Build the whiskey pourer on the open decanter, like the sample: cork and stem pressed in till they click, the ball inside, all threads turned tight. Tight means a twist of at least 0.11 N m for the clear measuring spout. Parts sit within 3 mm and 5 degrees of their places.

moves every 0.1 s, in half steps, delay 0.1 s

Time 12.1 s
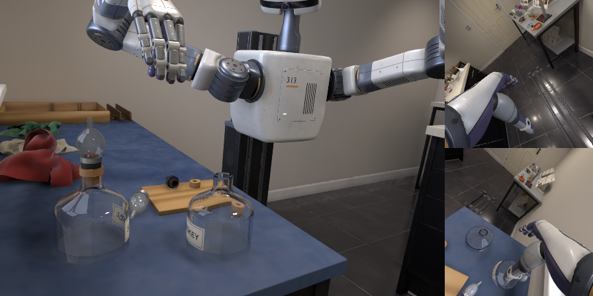C514 R472505386500600500550500414096t515488623i521606624m504606625r487607622l472604602e421481475 L613499391500600500450500586096t515512623i521394624m504394625r487393622l472396602e644484476

hold
B501500497
B503500489
B505500477
B508500464
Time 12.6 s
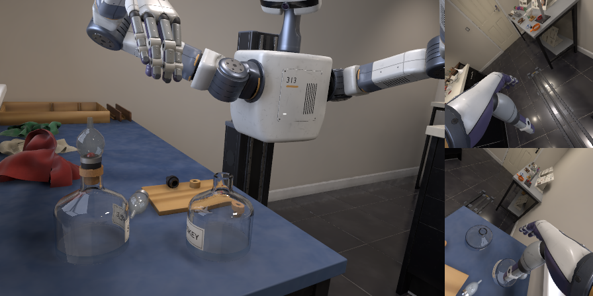C514 R469504387500600500549500413096t515488623i521606624m504606625r487607622l472604602e420481476 L611499389500600500451500587096t515512623i521394624m504394625r487393622l472396602e643484474

B511500453
B514501443
B516502435
B518503429
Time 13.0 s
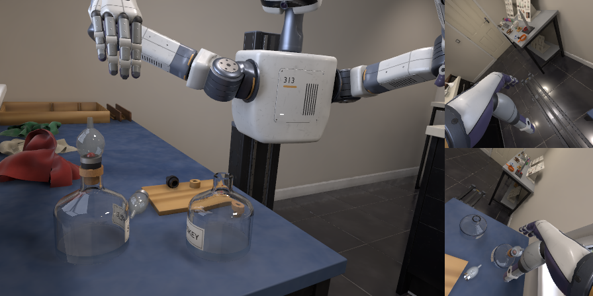C514 R450505396500600500533500406096t515488623i521606624m504606625r487607622l472604602e416481493 L589499374500600500466500594096t515512623i521394624m504394625r487393622l472396602e635484452

B519503423
B519504421
B519506418
B519508419
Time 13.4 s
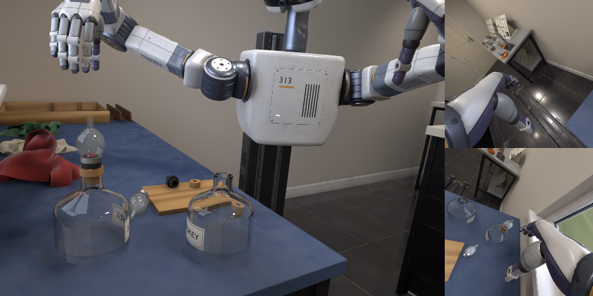C514 R430505411500600500514500401096t515488623i521606624m504606625r487607622l472604602e416481509 L562499361500600500486500599096t515512623i521394624m504394625r487393622l472396602e625484432

B518508422
B517509424
B515509430
B513508437
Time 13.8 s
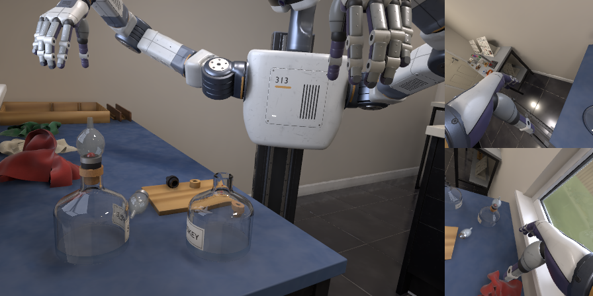C514 R413505433500600500492500400096t515488623i521606624m504606625r487607622l472604602e421481532 L531499355500600500508500600096t515512623i521394624m504394625r487393622l472396602e608484409

B510507447
B508507458
B506505468
B504503479
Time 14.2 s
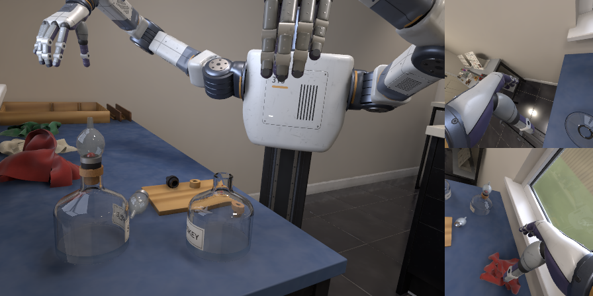C514 R406505449500600500477500403096t515488623i521606624m504606625r487607622l472604602e429481548 L511499355500600500523500597096t515512623i521394624m504394625r487393622l472396602e593484396

hold
hold
hold
hold
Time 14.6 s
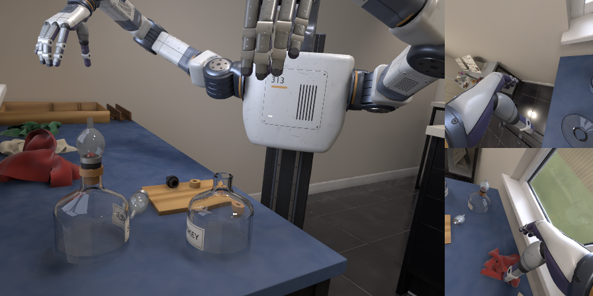C514 R405505452500600500475500403096t515488623i521606624m504606625r487607622l472604602e431481551 L508499355500600500525500597096t515512623i521394624m504394625r487393622l472396602e590484394

hold
hold
hold
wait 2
Lr500502500
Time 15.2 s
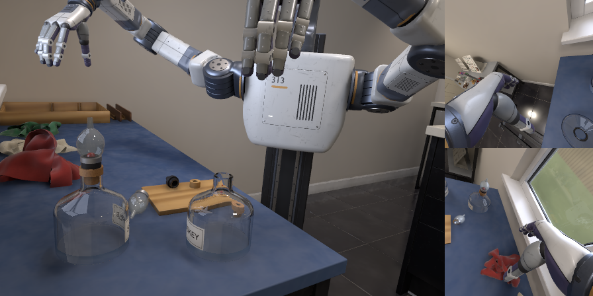C514 R405505452500600500475500403096t515488623i521606624m504606625r487607622l472604602e431481551 L508499355500600500525500597096t515512623i521394624m504394625r487393622l472396602e590484394

Li501500500m501500500r500520501l501508504
Li502500500r501552487l503537506
Li502500500m502500500r502562457l507561486
Lr502541447l506553460
Ll504526456
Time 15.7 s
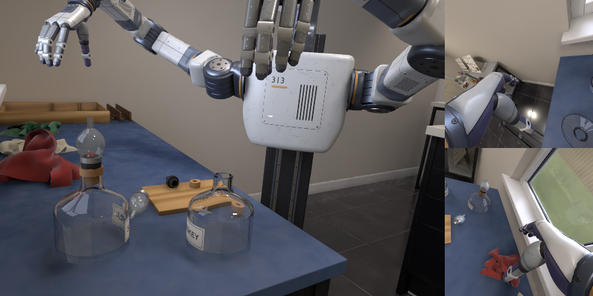C514 R405505452500600500475500403096t515488623i521606624m504606625r487607622l472604602e431481551 L508499355500600500525500597096t515512623i523395624m505394625r488447606l475436607e590484394

Lr501501488l500503475
Lr500500498l500500492
L500502503500502500500t500495501i501507501m500506500r500500497l501499495
L502518519500510500500t500488501i501515501m500512500
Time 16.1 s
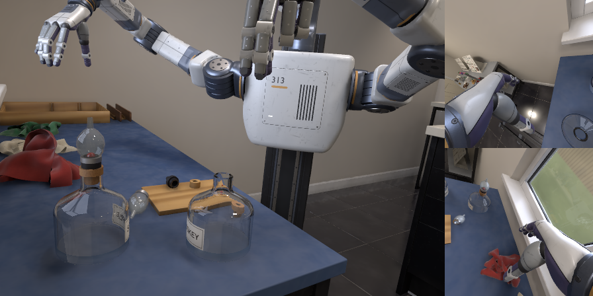C514 R405505452500600500475500403096t515488623i521606624m504606625r487607622l472604602e431481551 L508499355500600500525500597096t515512623i523394624m506394625r490460570l478461564e590484394

L502538539500520500500t500487501i500514501m500512500
L505560559500528500500t500487500i500510500m500512500l500500499
L506574576500530500500t500495500i500504500m500505500
L506586589500532500500t500496500i500502500m500505500
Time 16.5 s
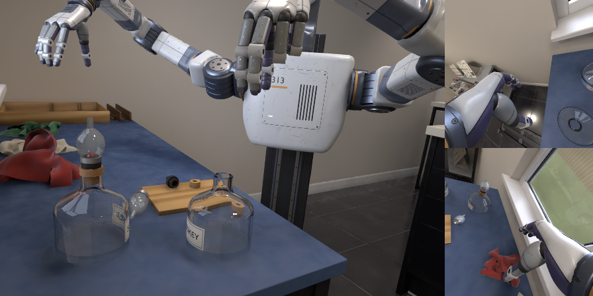C514 R405505452500600500475500403096t515488623i521606624m504606625r487607622l472604602e431481551 L509508364500600499539501592071t515496624i524411626m506409625r490460566l479461560e597492391

L505592595502532499500t500495500i500501500m500502500e537552489
L504594596503532500500t500491500i500503500m500503500r500499498l500500498
L505594598503532500500t500498500i500501500m500501500r500499500l500500499
L505596598502532499500t500503500l501500500
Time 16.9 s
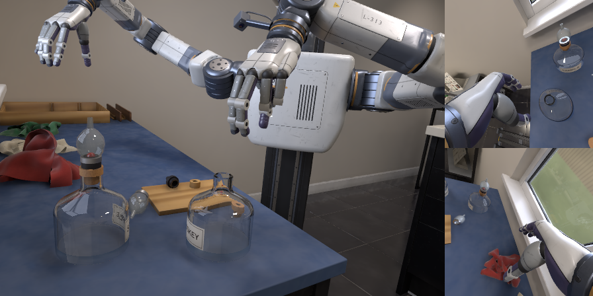C514 R405505452500600500475500403096t515488623i521606624m504606625r487607622l472604602e431481551 L510524380500600499556501583063t515491624i524413626m506412625r490460566l479461559e603500389

L506594596502532499500t500504500i500499500r500500501l500500501
L506594596500532500500l500500501
L505592595501532502500e507552502
L506584586502530499500
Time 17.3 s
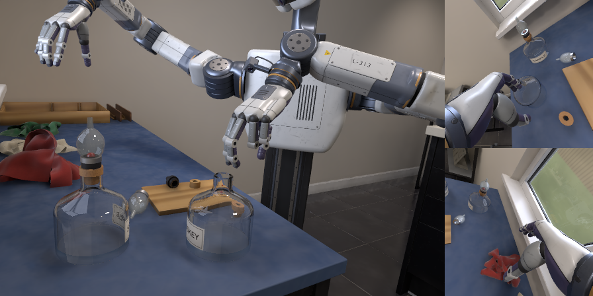C514 R405505452500600500475500403096t515488623i521606624m504606625r487607622l472604602e431481551 L511543400500600499573500568065t515493624i524413626m506413625r490460566l478461560e606512388

L505572575502528499500
L503556559500526500500
L502544544501524502500
L501524524
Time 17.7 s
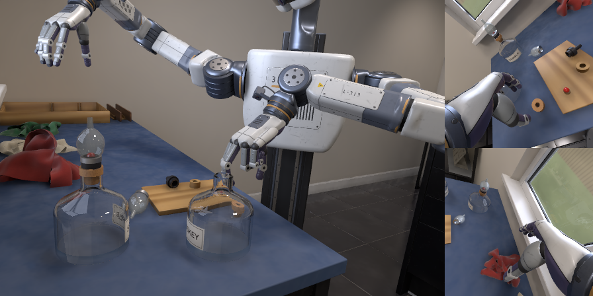C514 R405505452500600500475500403096t515488623i521606624m504606625r487607622l472604602e431481551 L512558416500600500585500552065t515493624i524413626m506413625r490460566l478461560e606521389

L502510509
hold
hold
L499516498t500495500i500505500m500506500
L499532498i500510500m500511500
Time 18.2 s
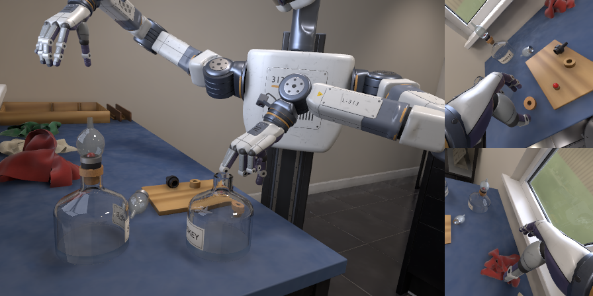C514 R405505452500600500475500403096t515488623i521606624m504606625r487607622l472604602e431481551 L512561419500600500588500547065t515493624i524413626m506413625r490460566l478461560e606523390

L499542498t500495500i500505500m500505500
L498542497t500496500i500505500m500505500
L498536497499502498500t500496500
L499532498t500496500
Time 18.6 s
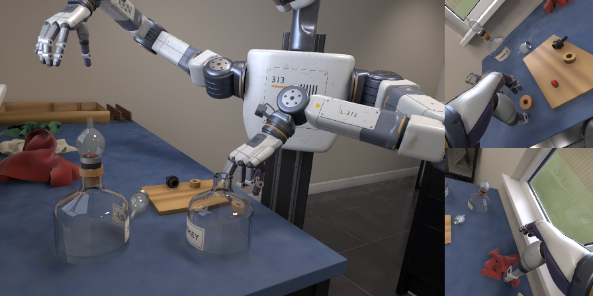C514 R405505452500600500475500403096t515488623i521606624m504606625r487607622l472604602e431481551 L511568418500600500588500547052t515488624i524421626m506421625r490460566l478461560e607528390

L500522500500500500500t500498500i500502500
L500516500t500496500i500503500m500503500r500500498l501500498
Lt500498500i500502500m500501500r500500499l501500500e502498499
Lt500499500i500499500m500499500r500500501
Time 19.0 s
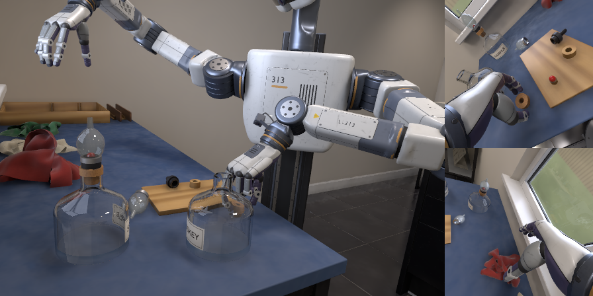C514 R405505452500600500475500403096t515488623i521606624m504606625r487607622l472604602e431481551 L511573418500600500588500547045t515484624i524424626m506424625r490460566l479461559e607531391

Lr500500501l500500501
hold
hold
Lt500495500i500506500m500505500
hold
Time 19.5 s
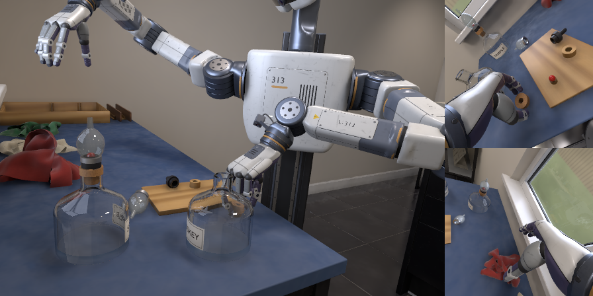C514 R405505452500600500475500403096t515488623i521606624m504606625r487607622l472604602e431481551 L511574418500600500588500547044t515483624i524423626m506423625r490460566l479461560e607530391

Lt500495500i500506500m500505500
Lt500496500i500505500m500505500
Lt499496500m500505500
Lt500497499i500503499m500501499
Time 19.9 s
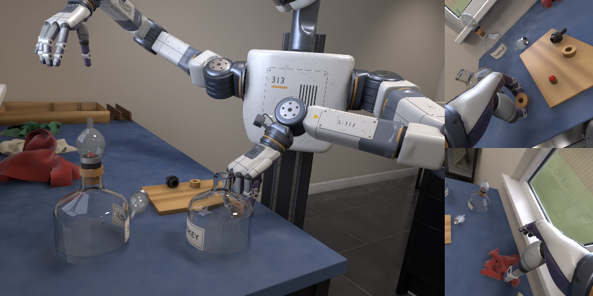C514 R405505452500600500475500403096t515488623i521606624m504606625r487607622l472604602e431481551 L511574418500600500588500547033t515478625i524430626m506430625r490460566l479461560e607530391

L500496500t501489497i499506498m500503498r500500497l500500498
L500490500t502481495i498509497m500506497l501500497
L500472500t502481495i498510497m500507497r500500497
L498452497i499512497m500508497r500500497l501499497
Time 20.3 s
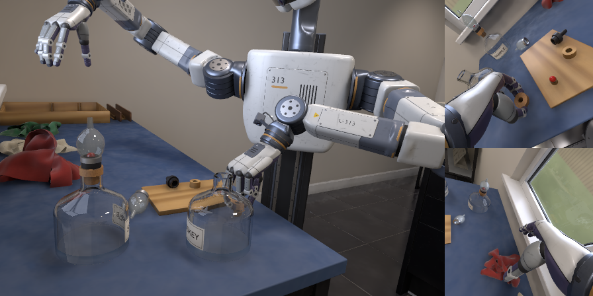C514 R405505452500600500475500403096t515488623i521606624m504606625r487607622l472604602e431481551 L511572418500600500588500547029t515475624i524430625m506431624r490460564l479461557e607530391

L491430479500504500500t502485497i499511498m500506499r500500497
L484418457500508500500t501488497i499509498m500505499r500500497l500500498
L477410434500510500500r500500497l500500498
L471408421500510500500t502487497l500500498
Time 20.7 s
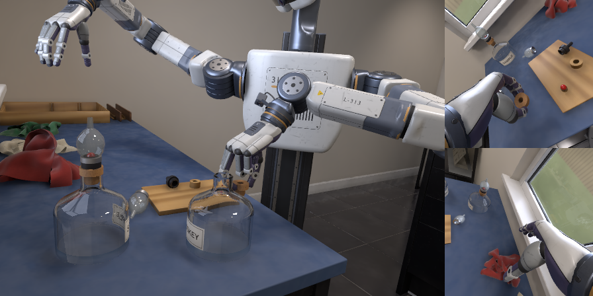C514 R405505452500600500475500403096t515488623i521606624m504606625r487607622l472604602e431481551 L509558413500600500590500544029t515476624i524431625m506432624r490460560l479460555e607523389

L468410416500510500500m500504499r500499497l500499498
L468416416500510500500t502485497i499509498m500505499l500499498e485448497
L470428419500508500500t502483496i499510498m500506498
L475444426500508500500t502481495i498511497m500507497r500499499l500499499
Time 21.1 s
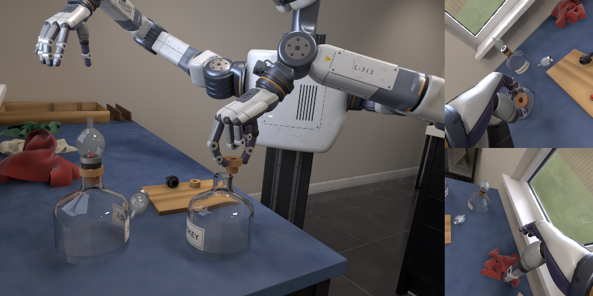C514 R405505452500600500475500403096t515488623i521606624m504606625r487607622l472604602e431481551 L503540396500600500593500537029t515476624i524431625m506432625r490459557l478459552e605512388

L479474440500508500500
L484498457498508501500m500507498r499499499
L492508476r499499499
Lt502484496i499510498m500505499
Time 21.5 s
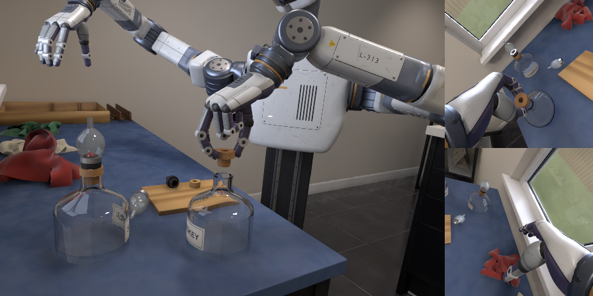C514 R405505452500600500475500403096t515488623i521606624m504606625r487607622l472604602e431481551 L499536385500600500595500532029t515476624i524431625m506432624r490458556l478458551e602509388

L500502500t502487497i499508498m500504499r500499499
hold
Lr500499500
L502502499
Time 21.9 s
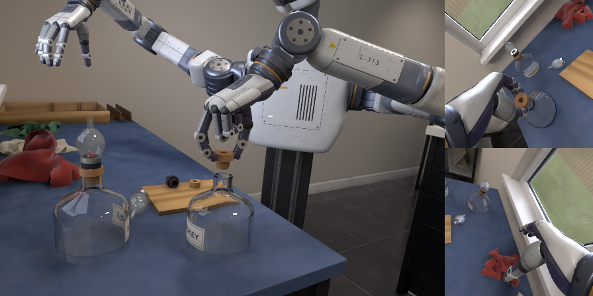C514 R405505452500600500475500403096t515488623i521606624m504606625r487607622l472604602e431481551 L499536384500600500595500532030t516476624i524431625m506432625r490457556l478458551e602510388

L502506499504500499500
L503510500506500501500
L503512500506500501500
L503514500
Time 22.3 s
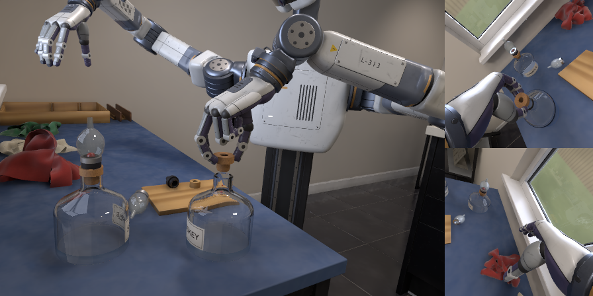C514 R405505452500600500475500403096t515488623i521606624m504606625r487607622l472604602e431481551 L499538384500600502595499532030t516476624i524431625m506432625r490457556l478458551e602511388

L502512499
L500512500
L500512500
L500514500
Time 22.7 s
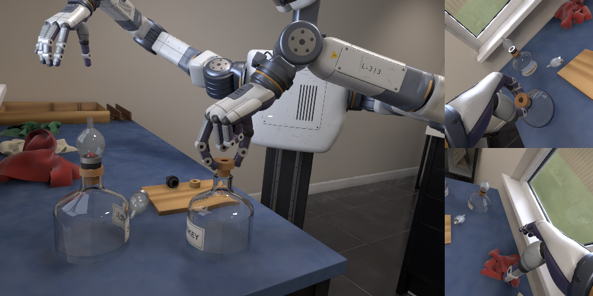C514 R405505452500600500475500403096t515488623i521606624m504606625r487607622l472604602e431481551 L499540384500600503595499532030t516476624i524431625m506432625r490457556l478458551e603512388

L500512500
L500512500
L500512500
L500512500
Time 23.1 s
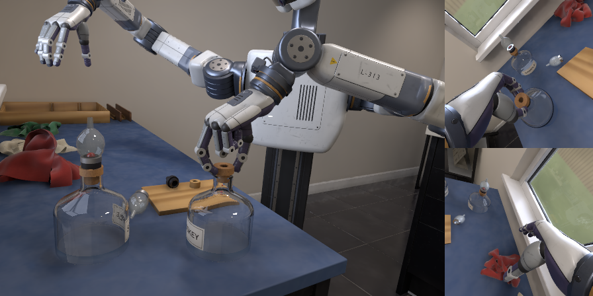C514 R405505452500600500475500403096t515488623i521606624m504606625r487607622l472604602e431481551 L500543384500600503595499532030t516476624i524431625m506432625r490457556l478458551e603514389

L500510500
hold
Li499509498
L500504500502500499500t501484496i499510498m500505498
Lt501482496i499511498m500506498
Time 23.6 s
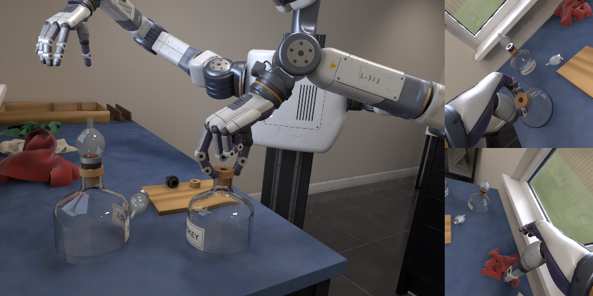C514 R405505452500600500475500403096t515488623i521606624m504606625r487607622l472604602e431481551 L500544385500600503595499532029t516476624i524431625m506432625r490457556l478458551e603515389

Lt501483496i498510498
Lt501492498i499505499m500503499
Lt500501500i500499500m500499500
L500502500t500503500i500497500m500497500
L500498500499500498500t500503500i500496500m500496500
L500492500497500500500
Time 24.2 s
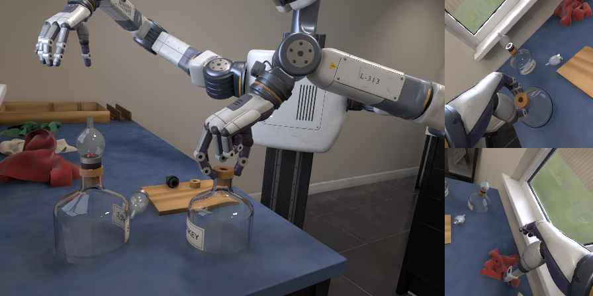C514 R405505452500600500475500403096t515488623i521606624m504606625r487607622l472604602e431481551 L500544385500600504595499532034t515478624i524429626m506430624r490457556l478458551e603515389

L500484500496500501500r500501502l500501501
L501484502496500501500m500499500r500502503
L501486502m500499501r500503505l501502505
L500492500497500500500m500499501r500501506l501501503
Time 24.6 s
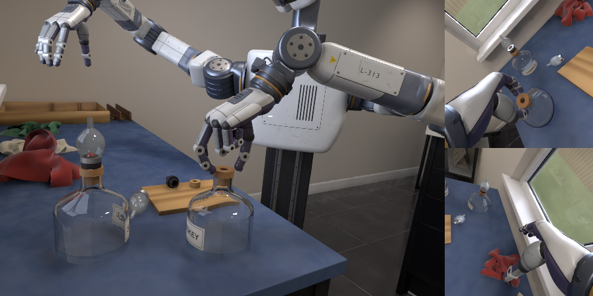C514 R405505452500600500475500403096t515488623i521606624m504606625r487607622l472604602e431481551 L500541385500600501595500532037t515480624i524426626m506428625r490459558l478459552e603513388

L500496500r500501505
Lr500500504l500500502
hold
Lr500500502
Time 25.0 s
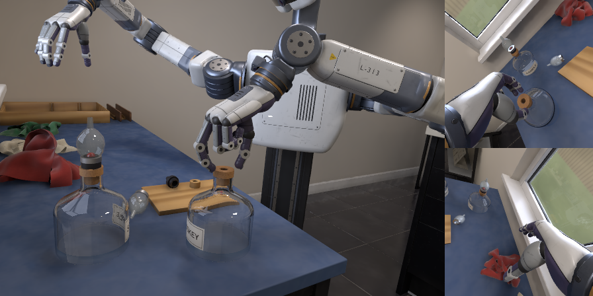C514 R405505452500600500475500403096t515488623i521606624m504606625r487607622l472604602e431481551 L500541385500600500595500532038t515480624i524426626m506427625r490460565l478461556e603513388

Lt500492501i500509500m500509500l501500503
Lt500489501i500512500m500512500
Lt500495500i499503500m500505500
Lt500494499i499504499m500503499r500500499
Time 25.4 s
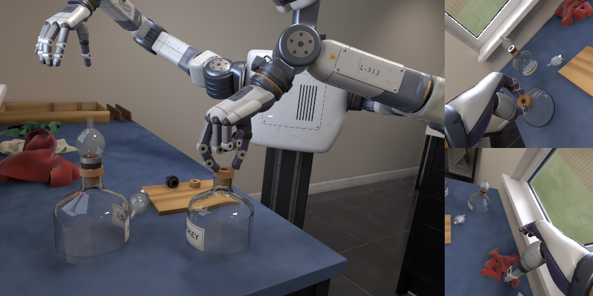C514 R405505452500600500475500403096t515488623i521606624m504606625r487607622l472604602e431481551 L500541385500600500595500532023t515472625i524435626m506434626r490460566l479461559e603513388

Lt500492497i499505498m500505497r500500497l500500498
Lt500490497i499507498m500506497
L500502500r500500497l501500497
L500504500m500506498r500500497
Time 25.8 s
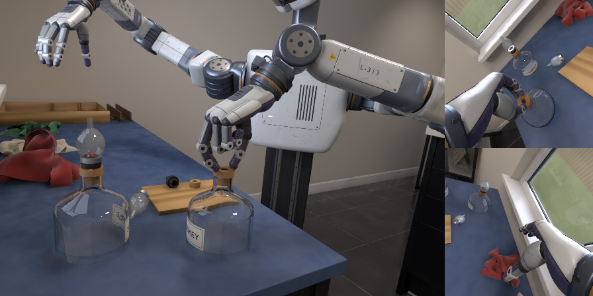C514 R405505452500600500475500403096t515488623i521606624m504606625r487607622l472604602e431481551 L500541385500600500595500532019t515469624i523437625m506434625r490460563l479461557e603513388

L502506499r500500497l501499498
L503512500r500500497l500500498
L503520500r500500497l500500498
L503526500
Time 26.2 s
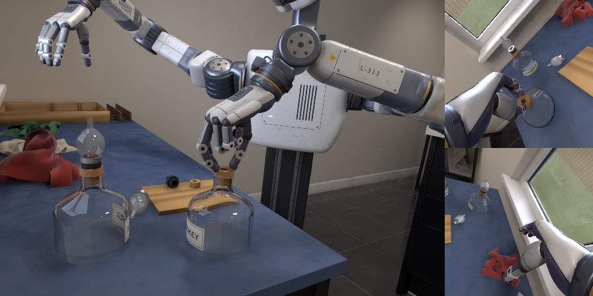C514 R405505452500600500475500403096t515488623i521606624m504606625r487607622l472604602e431481551 L500541385499600500595501532019t514469624i523437625m506434625r490460560l479460555e603513388

L504530499r500499498l500499498
L504534499
L504536499
Lr500499499l500499498
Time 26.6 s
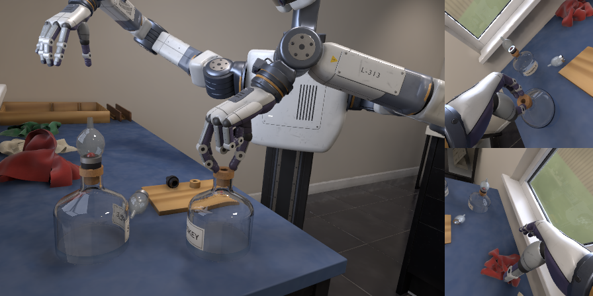C514 R405505453500600500475500403096t515488623i521606624m504606625r487607622l472604602e431481551 L500541385498600499595502532019t514469623i523437625m506434625r490459558l479459553e604514388

L504532499
L503526500
L502518499r499499499e500498500
L502514499
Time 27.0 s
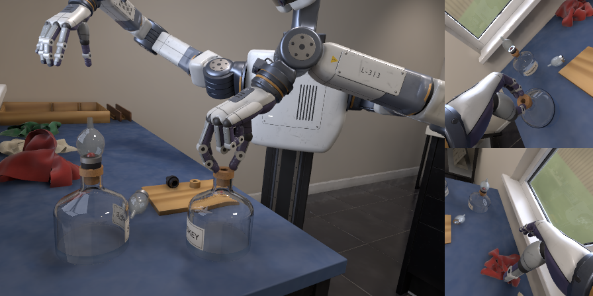C514 R405505453500600500475500403096t515488623i521606624m504606625r487607622l472604602e431481551 L500541385498600499595502532019t514469623i523436625m506434625r490459557l478458551e604514388

L502510499
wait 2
L503508500
Ri499500500m500490500r500497501
Ri497500500m500466493r500476499l501488505
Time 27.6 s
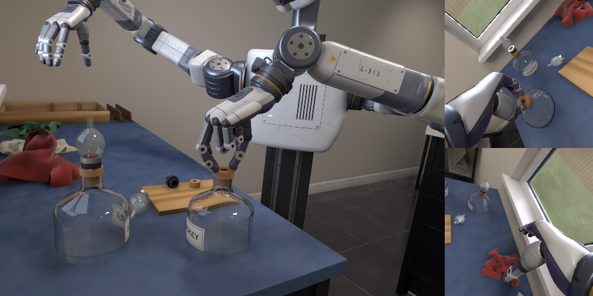C514 R405505452500600500475500403096t515488623i521606624m504606625r487607622l472604602e431481551 L499541385499600500595501532019t514469624i523437625m506434625r490458556l478458551e603513388

Ri495500500m501445471r501442481l504457504
Ri495500500m502452457r502441455l507438480
Rm501474462r502464451l505451456
Rr501490469l503479458
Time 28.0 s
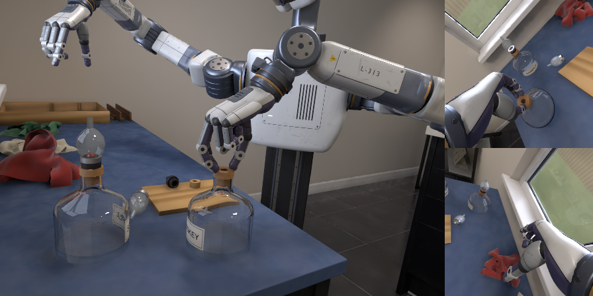C514 R405505452500600500475500403075t515488623i516605624m505551598r488549602l476559604e431481551 L499541385499600500595501532019t514469624i523437625m506434625r490458556l478458551e603513388

Rm501498493l500499477
Rm501500495r501500498l501500495
Rr501500498l501500498
Rl501500498
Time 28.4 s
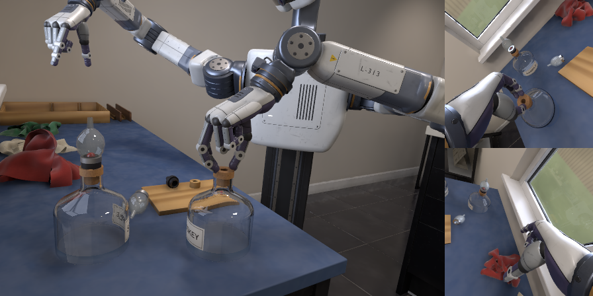C514 R405505452500600500475500403072t515488623i515605624m506543577r490540571l478539562e431481551 L499541385499600500595501532019t514469624i523437625m506434625r490458556l478458551e603513388

Rr500500498l500501497
Rr500500498l500500499
Rr500500498l500500499
Rr500500498
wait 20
L500500500500500500500
hold
hold
hold
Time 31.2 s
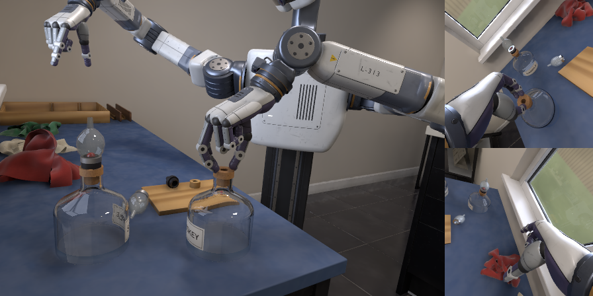C514 R405505452500600500475500403072t515488623i515605624m507544574r490540567l479539559e431481551 L499541385499600500595501532019t514469624i523437625m506434626r490458556l478458551e603513388

Rt500503501i500494501 L502504499r500499499
Rt500512502i500483502 L503508500500502497500t501496499i500501500m500502499r500500501l500500501
Rt500511501i500484501 L503510500500500497500t501506500i500492500m500494499r500500504l501502505
Rt500512500i500487500 L503504500502498499500t501515501i500486501m500488500r500502508l501503506
R502496499500494500500t500509500i500495500 L502482499503496500500t501517501i500484501m500487500r500501505l501502506
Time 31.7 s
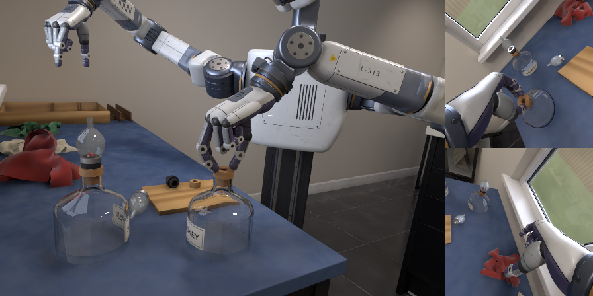C514 R405505452500600500475500403054t515498625i515590625m507544574r490540567l479539559e431481551 L500541385500600500595501532020t514469623i523436625m506433625r490458558l478459552e603513388

R504492499499486498500t500501500 L499456498506490501500t500514501i501485501
R514494499496468498500t500505500i500493500m500500499r500501498l500501499 L498434501510480503500t500505500i500495500m500497500r500500502l500500503
R528504501493452498500t500503500i500499500m499500500r500501500l500501500 L499432506514468505500i500500499
R544520498492440496500l500500501 L498440507516460505500i500502500r500500502
